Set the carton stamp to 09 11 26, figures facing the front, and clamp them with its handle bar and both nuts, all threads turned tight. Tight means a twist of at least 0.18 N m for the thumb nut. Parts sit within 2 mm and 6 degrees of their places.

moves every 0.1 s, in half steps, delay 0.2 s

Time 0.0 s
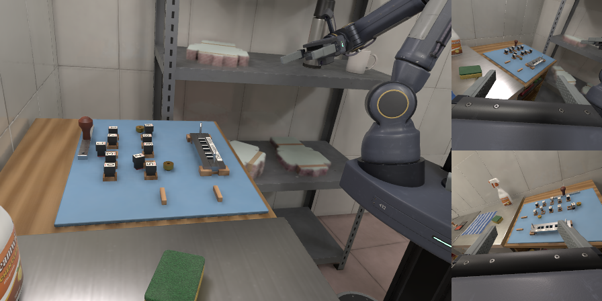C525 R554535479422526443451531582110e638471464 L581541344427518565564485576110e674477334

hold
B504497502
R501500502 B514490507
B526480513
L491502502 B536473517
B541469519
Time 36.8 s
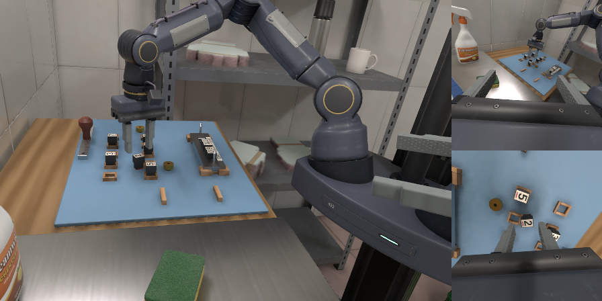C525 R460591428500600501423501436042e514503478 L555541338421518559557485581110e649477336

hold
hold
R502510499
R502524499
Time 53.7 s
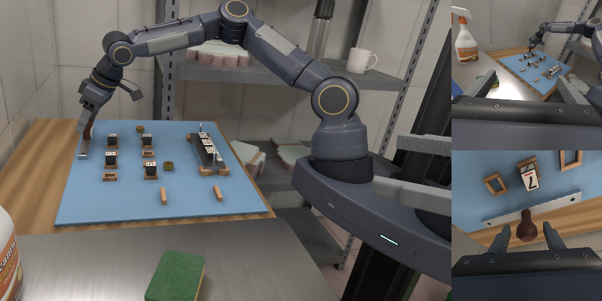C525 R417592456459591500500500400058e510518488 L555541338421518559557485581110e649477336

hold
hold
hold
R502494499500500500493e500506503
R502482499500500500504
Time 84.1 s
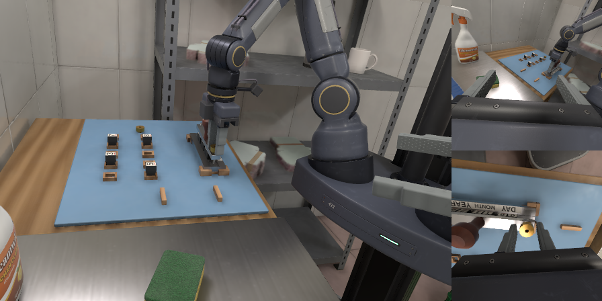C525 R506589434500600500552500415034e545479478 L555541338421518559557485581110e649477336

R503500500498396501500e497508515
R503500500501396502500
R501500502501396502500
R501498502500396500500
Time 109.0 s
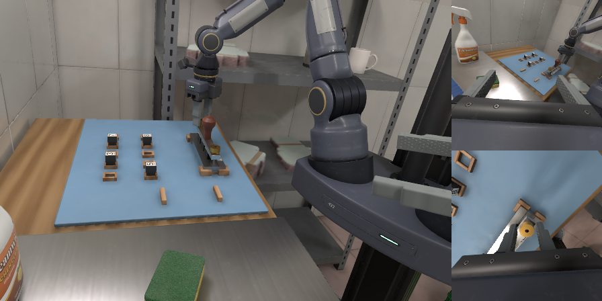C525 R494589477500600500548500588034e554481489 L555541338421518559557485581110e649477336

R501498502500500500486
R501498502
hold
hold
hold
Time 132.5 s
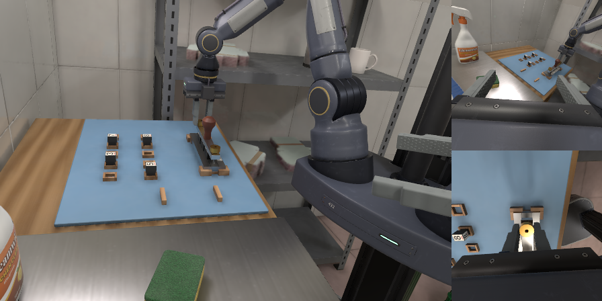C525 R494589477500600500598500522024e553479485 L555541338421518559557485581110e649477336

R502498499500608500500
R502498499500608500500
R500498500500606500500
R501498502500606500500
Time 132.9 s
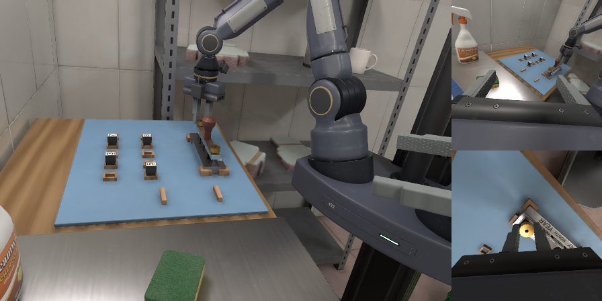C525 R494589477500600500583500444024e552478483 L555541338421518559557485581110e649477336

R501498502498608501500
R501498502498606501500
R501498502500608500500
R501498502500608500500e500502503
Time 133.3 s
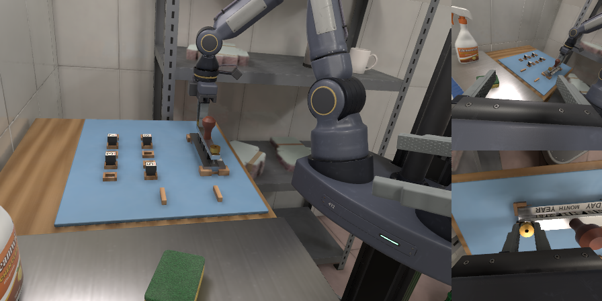C525 R494589477500600500516500401024e552477481 L555541338421518559557485581110e649477336

R501498502500608500500
R501498502500608500500
R501498502500608500500
R501498502500608500500
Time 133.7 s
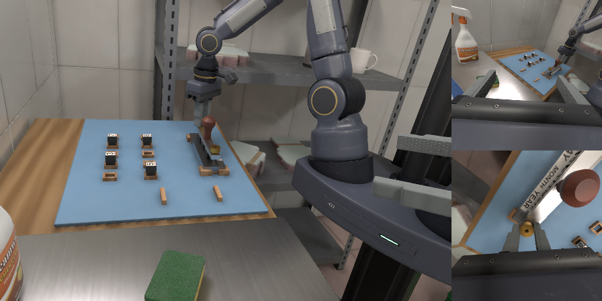C525 R494589477500600500440500420024e551477481 L555541338421518559557485581110e649477336

R501498502500608500500
R501498502500606500500
R501498502500602500500
R503498500500592500500
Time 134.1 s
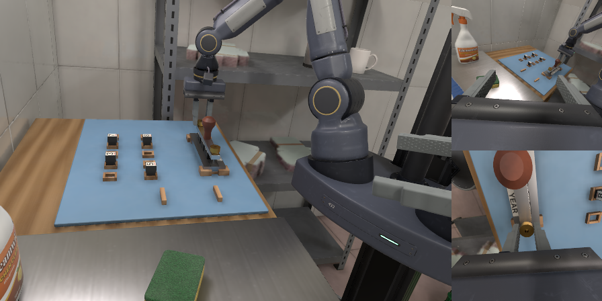C525 R494589477500600500401500489024e551477479 L555541338421518559557485581110e649477336

R503498500500582500500
R503498500500572500500
R501498502500558500500
R501498502500550500500
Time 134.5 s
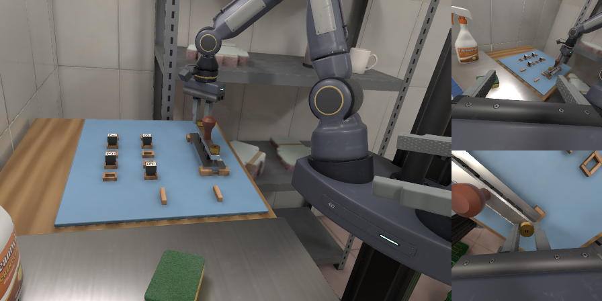C525 R494589477500600500417500555024e551477478 L555541338421518559557485581110e649477336

R501498502500530500500
hold
hold
R501498502501504502511
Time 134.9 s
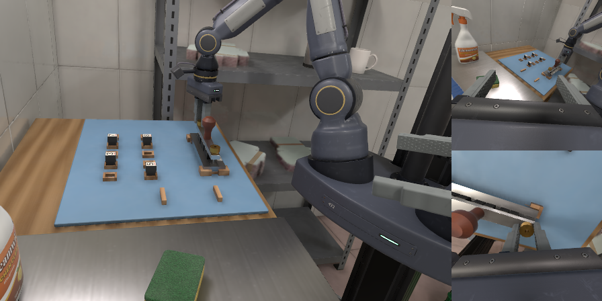C525 R494589477500600500439500579024e551477478 L555541338421518559557485581110e649477336

hold
hold
hold
hold
hold
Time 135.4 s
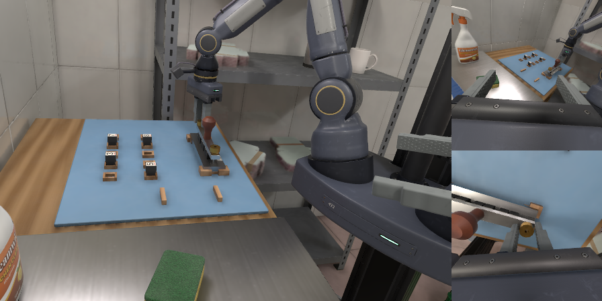C525 R494589477500600500440500580035e551477478 L555541338421518559557485581110e649477336

R503496500
R503482500
R505464496500496500500
R507440482498478501500
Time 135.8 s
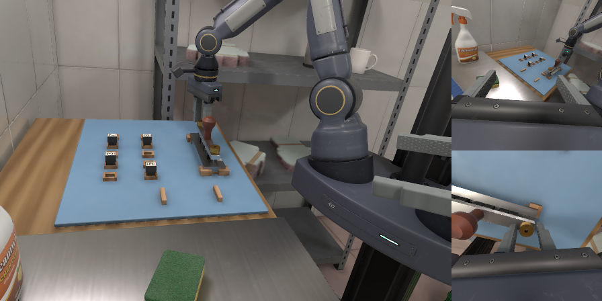C525 R494589477500600500441500580035e551476478 L555541338421518559557485581110e649477336

R510426467498458501500
R517434449500434500500
R520452434502416499506
R521472429500408497500
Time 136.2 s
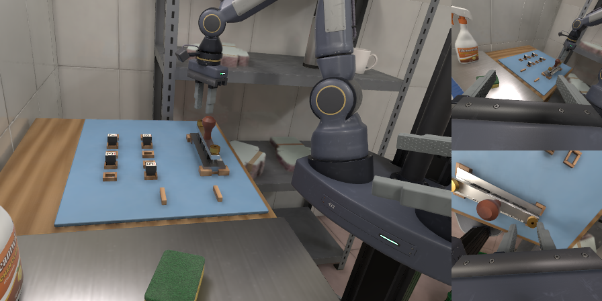C525 R495576472499600500424499565035e559473473 L555541338421518559557485581110e649477336

R521486429499406498500
R521498429498404501500
R522508430500406500500
R521516431500408500500
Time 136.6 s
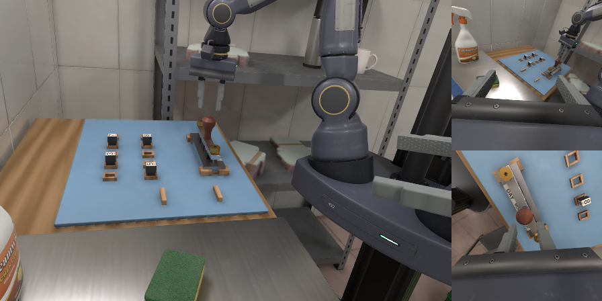C525 R500570456500600500400500500041e565471471 L555541338421518559557485581110e649477336

R519526430499408498500
R519538435499416498500
R516546445500428500500
R512542466498454501500e452518514
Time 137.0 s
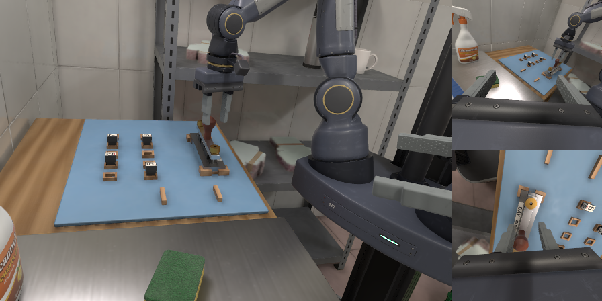C525 R504575441500600500423500436041e561472473 L555541338421518559557485581110e649477336

R506530485498480501500
R503514500
hold
hold
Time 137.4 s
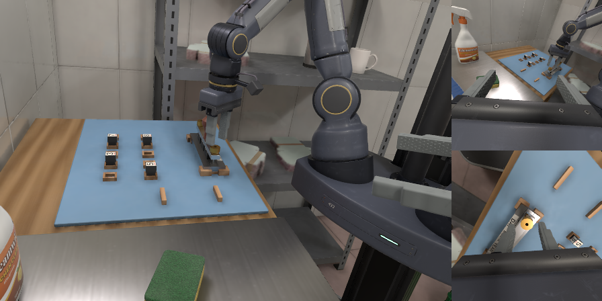C525 R506583434500600500445500416041e552475475 L555541338421518559557485581110e649477336

R500510500500494500500
R500522500500488500500
R503524500
R501520502
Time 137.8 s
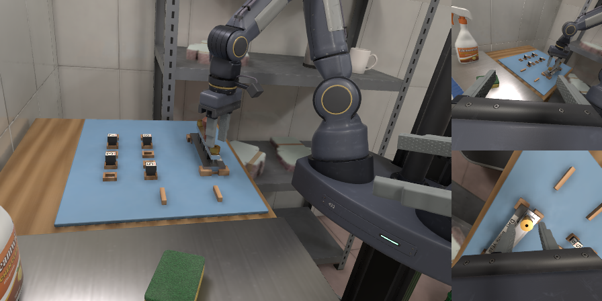C525 R506585434500600500448500415041e550476476 L555541338421518559557485581110e649477336

R501514502
R501506502
R501502502
hold
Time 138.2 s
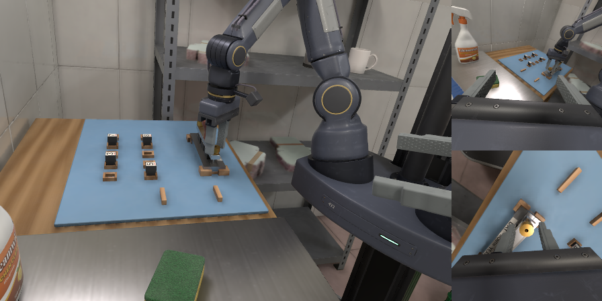C525 R506589434500600500449500414041e546478476 L555541338421518559557485581110e649477336

hold
R503498500500500500479
hold
hold
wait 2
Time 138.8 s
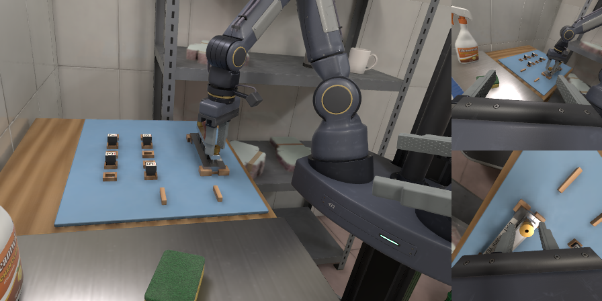C525 R506589434500600500449500414041e546478476 L555541338421518559557485581110e649477336

hold
R501500502500504500500
R501500502500524500495
R501500502500548500500
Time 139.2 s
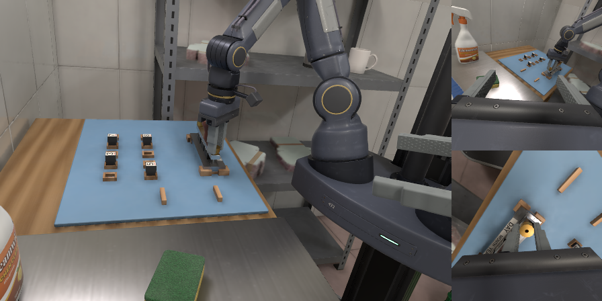C525 R506589434500600500449500414024e546478476 L555541338421518559557485581110e649477336

R501498502500560500500
R501498502500560500500
R501498502500554500500
R501498502500548500500
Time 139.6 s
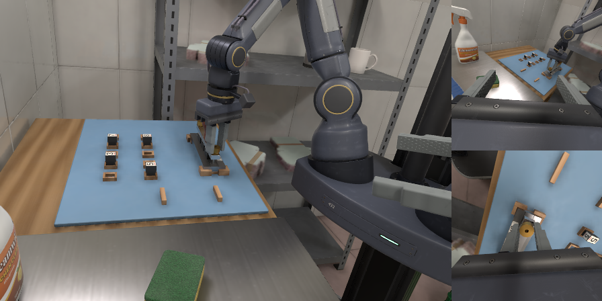C525 R506589434500600500421500438025e546478476 L555541338421518559557485581110e649477336

R501498502500540500500
R503498500500532500500
R503500500500520500500
hold
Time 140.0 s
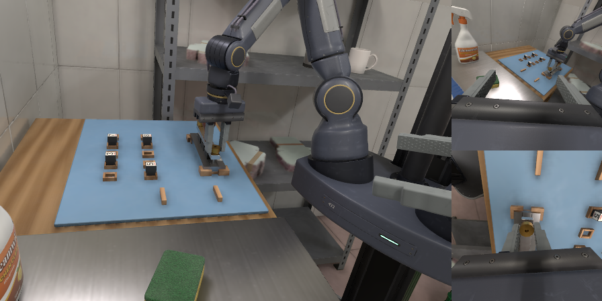C525 R506589434500600500408500462025e546477475 L555541338421518559557485581110e649477336

hold
R501498502500504500515
hold
hold
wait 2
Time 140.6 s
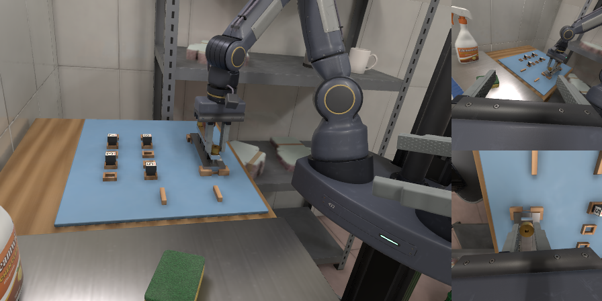C525 R506589434500600500406500466024e546477475 L555541338421518559557485581110e649477336

hold
R503496500
R503480500
R501458502498500501500
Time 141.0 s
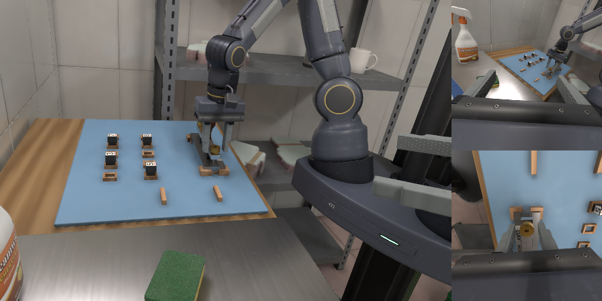C525 R506589434500600500405500468039e546477475 L555541338421518559557485581110e649477336

R501428502499500506500
R500404500498500511530
R496402498496500521500
R493412498493500530500e621478471
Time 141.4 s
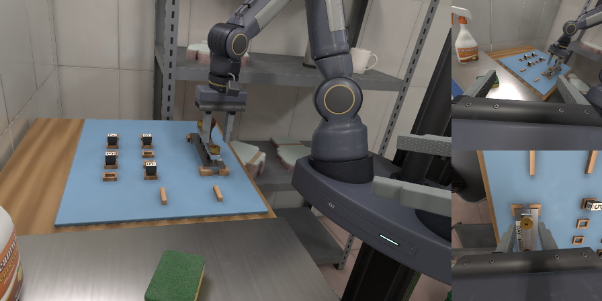C525 R505580434498600500405498468039e555474474 L555541338421518559557485581110e649477336

R494434499491500534500e609488472
R494452499491500532500e588498481
R494470499494500522500
R497484502498500514500
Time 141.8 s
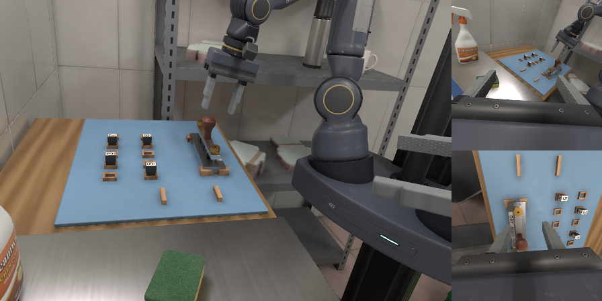C525 R504562434478597495408478469062e579469468 L555541338421518559557485581110e649477336

R498494501498500507500
hold
R501498502500500500500
hold
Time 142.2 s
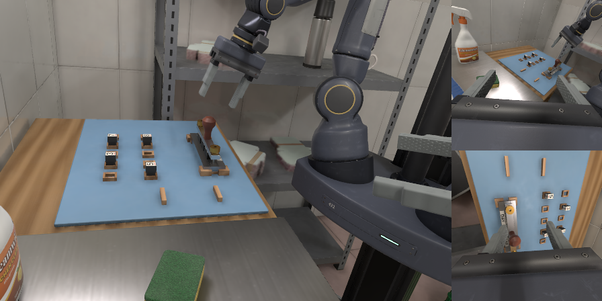C525 R503557434467594492411466469069e588470467 L555541338421518559557485581110e649477336

hold
R501500502
hold
hold
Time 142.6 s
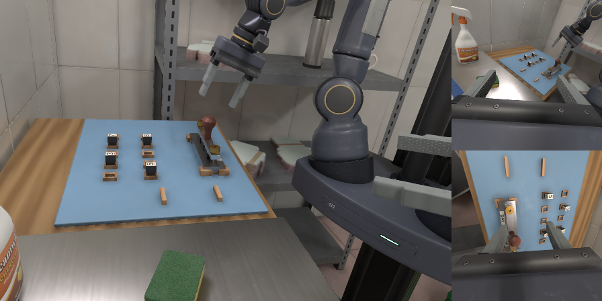C525 R503557434467594492411466469069e588470467 L555541338421518559557485581110e649477336

hold
hold
hold
hold
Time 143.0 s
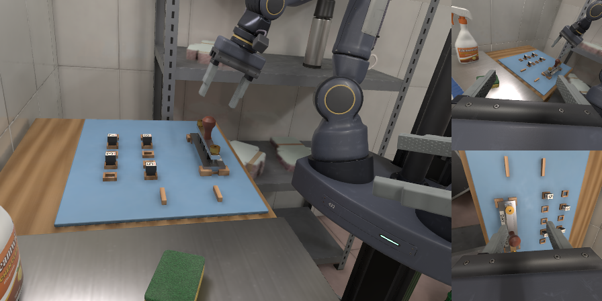C525 R503557434467594492411466469069e588470467 L555541338421518559557485581110e649477336

done
